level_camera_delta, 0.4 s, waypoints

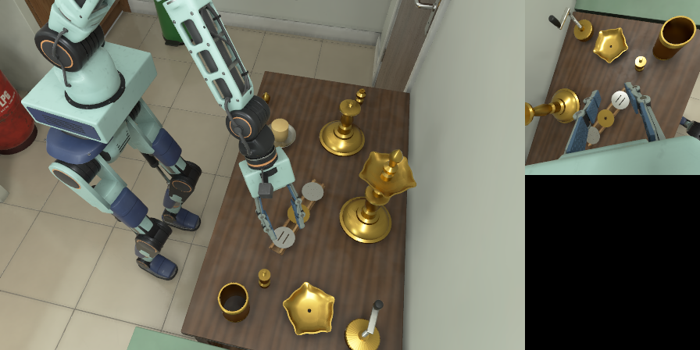R 45 798 379, 27 90 -35, -92 14 -35, 56. Base. Camera 932, -1 84 54, 100 1 0

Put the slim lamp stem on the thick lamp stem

R451522415470485502500 B500500500
